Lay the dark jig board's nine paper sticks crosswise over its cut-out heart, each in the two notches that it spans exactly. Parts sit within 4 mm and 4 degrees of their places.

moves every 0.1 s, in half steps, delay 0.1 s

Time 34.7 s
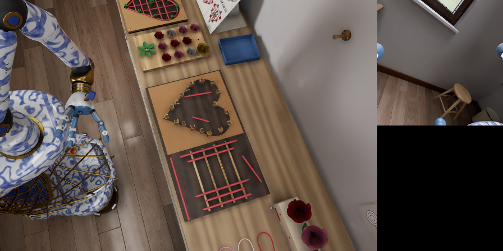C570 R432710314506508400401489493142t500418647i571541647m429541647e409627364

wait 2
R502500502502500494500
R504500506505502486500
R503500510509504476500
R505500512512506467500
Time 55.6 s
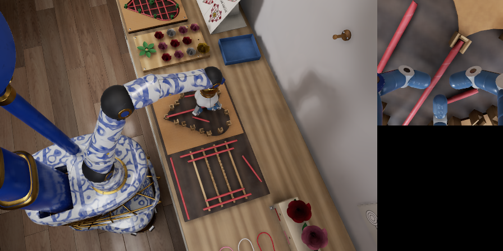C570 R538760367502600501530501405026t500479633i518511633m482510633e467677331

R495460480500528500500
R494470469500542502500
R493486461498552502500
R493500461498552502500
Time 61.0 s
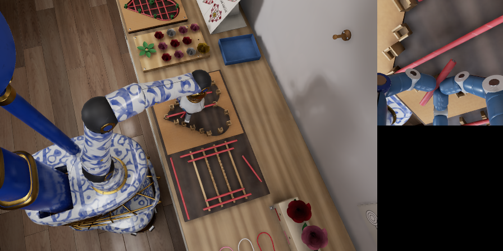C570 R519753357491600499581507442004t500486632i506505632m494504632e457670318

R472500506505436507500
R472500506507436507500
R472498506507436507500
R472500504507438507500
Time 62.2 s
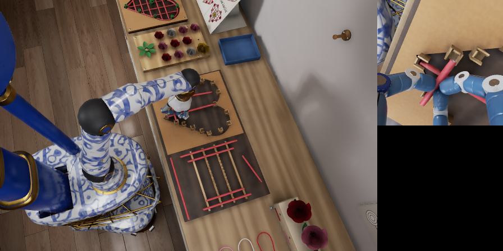C570 R508759359484599496594517529004t500486632i506505632m494504632e456669317

hold
R500508502502498500500
R500516502502496500500
R500518502502496500500
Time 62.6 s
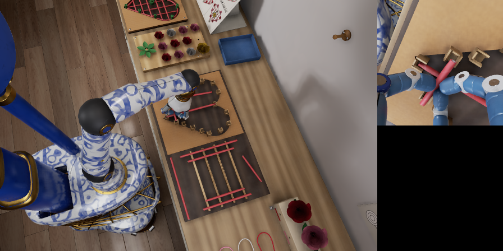C570 R508760360484599496594517531004t500486632i506505632m494504632e456669317

R500518500
R500514500
R500510500
R500506500
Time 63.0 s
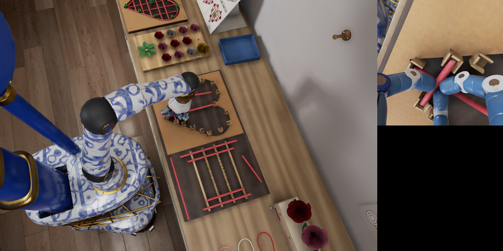C570 R508764360484599497593516532004t500486632i506505632m494504632e457670318

hold
hold
Rt500503499i498498498m503498498
Rt500499499i503501499m497501499
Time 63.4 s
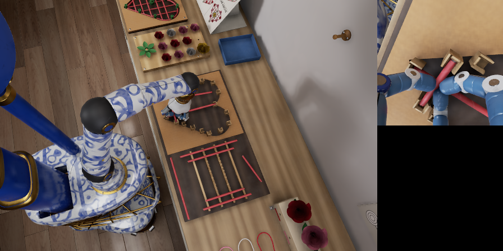C570 R508764360484599497593516532004t500486632i506505632m494504632e457670318

Rt500495500i509504500m491505500
Rt500494500i511505501m489506500
Ri509505501m489505501
Ri505503501m493503501
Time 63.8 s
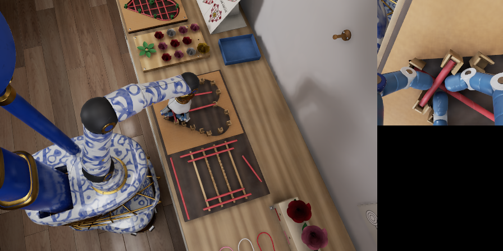C570 R508764360484599497593516532022t500480632i516509632m484510632e457670318

Rm498501500
hold
R500494500m501500500
R500484500
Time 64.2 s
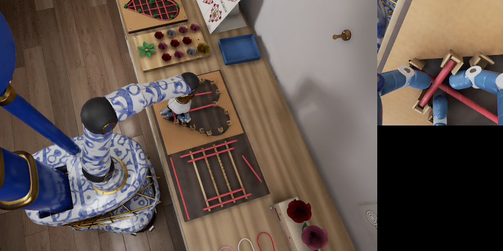C570 R508764360484599497593516532026t500479632i518511633m482511632e457670318

R502472498504500499500
R507460493510500497500
R524454481525500489500
R546454462545500476500
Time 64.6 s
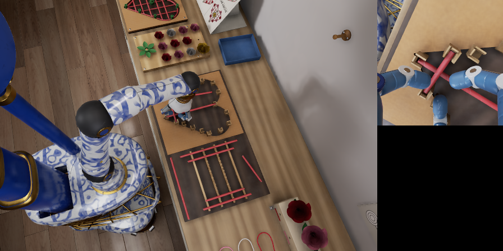C570 R510756358488599506594509533026t500479632i518511633m482511632e453668312

R568462445551498455500
R586476433546498432500
R596490427526500420500
R597500425498506420500
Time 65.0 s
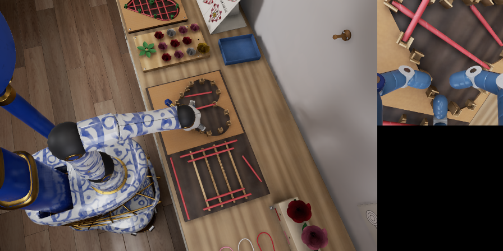C570 R529750345531588537585457530025t500479632i518511633m482511632e439666296

R598502429473508431500
R593500436456508455500
R595500441449510478500
R603498438446508503500
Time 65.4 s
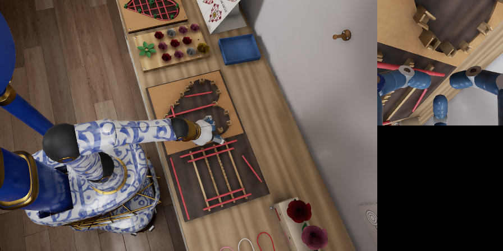C570 R548749331561578516568439540025t500479632i518511633m482511632e439666298

R610498429447506529500
R608504432464504549500
R605514436482500561500e680568523
R592526446502496560500
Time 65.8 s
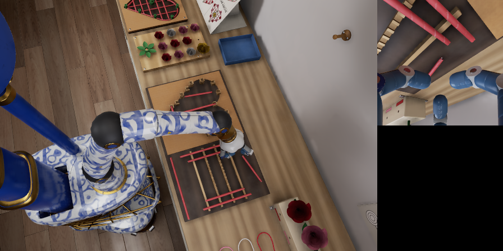C570 R573750314532594487582479553025t500479632i518511633m482511632e475675309

R577536452515494555500
R550540467519496540500
R526542481515498522500
R509528493507498509500
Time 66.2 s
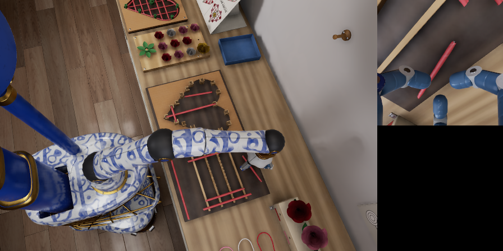C570 R584759307502600499584499555025t500479632i518511633m482511632e502694304

R504516499
hold
hold
hold
R500514500
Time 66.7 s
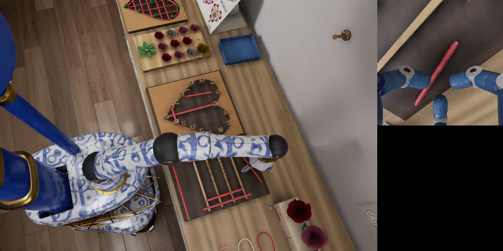C570 R585761307501600500584499555025t500479632i518511633m482511632e503695303

R500526500500502500500
R500528500
R498524500
R498520498
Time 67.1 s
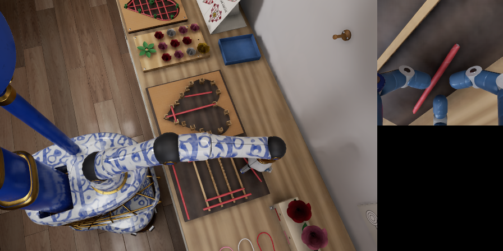C570 R585766307501600500584499554025t500479632i518511633m482511632e503696303

R500512500
R500506500
R500502500
hold
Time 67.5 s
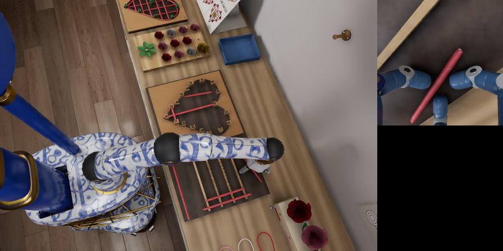C570 R585768307501600500584499554025t500479632i518511632m482511632e503696303

hold
Rt500505500i496497500m504497500
hold
Ri496497500
Rt500504500i496498500m504498500
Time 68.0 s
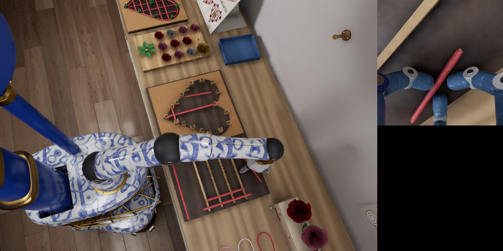C570 R585768306501600500584499554017t500484632i514508632m486508632e503696303

Ri496498500m504498500
Rt500504500i496498500m504498500
Rt500499500i496498500m504497500
Ri496497500m504497500
